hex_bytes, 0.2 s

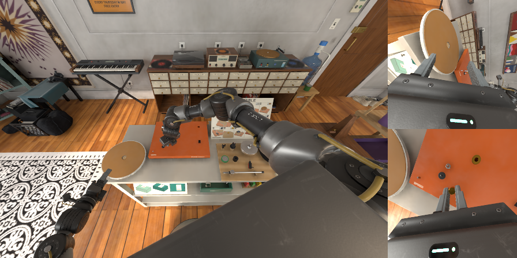R -156 677 469, -22 94 24, 75 1 66, 15. L -449 663 251, -1 38 93, 49 -80 33, 76. Base. Head -24 49. Camera 790, 0 75 66, 100 0 0

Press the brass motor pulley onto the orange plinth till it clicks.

9347278D481E80377FFF38008008008008008004F2800800800800800
